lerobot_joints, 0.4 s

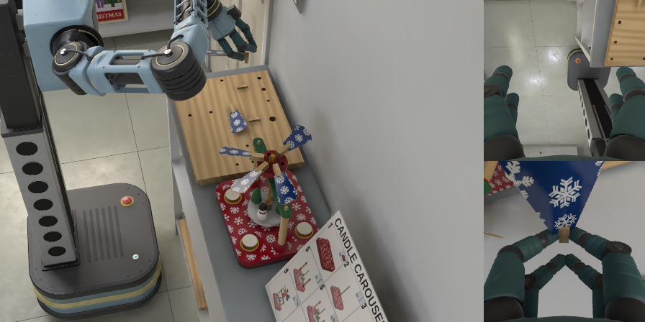R joints 118 42 -100 125 74 -93 7, 480 -147 330, 59 -21 -78, 29 96 -4, 7, tips 19 -12 130, 19 11 131, -19 7 131, -19 -4 131. L joints 111 65 -90 116 -73 103 -37, 402 255 320, 0 0 -100, 0 -100 0, 112, tips 19 66 131, 19 -66 131, -19 -66 131, -19 66 131. Torso joints 726. Base. Camera 125 -1450 1475, 17 63 -76, 97 -22 4
{"right_j1.pos": 117.9, "right_j2.pos": 41.7, "right_j3.pos": -100.0, "right_j4.pos": 124.7, "right_j5.pos": 73.7, "right_j6.pos": -92.8, "right_j7.pos": 7.1, "right_grip.pos": 6, "right_thumb_x.pos": 18.6, "right_thumb_y.pos": -12.0, "right_thumb_z.pos": 130.4, "right_index_x.pos": 18.6, "right_index_y.pos": 11.0, "right_index_z.pos": 130.8, "right_middle_x.pos": -18.6, "right_middle_y.pos": 6.6, "right_middle_z.pos": 130.6, "right_ring_x.pos": -18.6, "right_ring_y.pos": -4.4, "right_ring_z.pos": 130.7, "left_j1.pos": 111.2, "left_j2.pos": 65.3, "left_j3.pos": -90.0, "left_j4.pos": 116.5, "left_j5.pos": -73.3, "left_j6.pos": 103.0, "left_j7.pos": -36.8, "left_grip.pos": 100, "left_thumb_x.pos": 18.6, "left_thumb_y.pos": 66.1, "left_thumb_z.pos": 131.0, "left_index_x.pos": 18.6, "left_index_y.pos": -66.1, "left_index_z.pos": 131.0, "left_middle_x.pos": -18.6, "left_middle_y.pos": -66.1, "left_middle_z.pos": 131.0, "left_ring_x.pos": -18.6, "left_ring_y.pos": 66.1, "left_ring_z.pos": 131.0, "t1.pos": 725.7, "forward.pos": 0.0, "left.pos": 0.0, "turn_left.pos": 0.0}

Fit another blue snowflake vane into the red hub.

{"right_j1.pos": 117.8, "right_j2.pos": 40.2, "right_j3.pos": -103.9, "right_j4.pos": 112.8, "right_j5.pos": 74.0, "right_j6.pos": -99.3, "right_j7.pos": 14.5, "right_grip.pos": 0, "right_thumb_x.pos": 18.6, "right_thumb_y.pos": -2.5, "right_thumb_z.pos": 126.8, "right_index_x.pos": 18.6, "right_index_y.pos": -4.7, "right_index_z.pos": 124.0, "right_middle_x.pos": -18.6, "right_middle_y.pos": -7.6, "right_middle_z.pos": 123.6, "right_ring_x.pos": -18.6, "right_ring_y.pos": 10.1, "right_ring_z.pos": 122.8, "left_j1.pos": 111.1, "left_j2.pos": 65.3, "left_j3.pos": -90.1, "left_j4.pos": 116.5, "left_j5.pos": -73.4, "left_j6.pos": 103.0, "left_j7.pos": -36.8, "left_grip.pos": 100, "left_thumb_x.pos": 18.6, "left_thumb_y.pos": 66.1, "left_thumb_z.pos": 131.0, "left_index_x.pos": 18.6, "left_index_y.pos": -66.1, "left_index_z.pos": 131.0, "left_middle_x.pos": -18.6, "left_middle_y.pos": -66.1, "left_middle_z.pos": 131.0, "left_ring_x.pos": -18.6, "left_ring_y.pos": 66.1, "left_ring_z.pos": 131.0, "t1.pos": 726.3, "forward.pos": -0.1, "left.pos": 0.0, "turn_left.pos": 0.0}
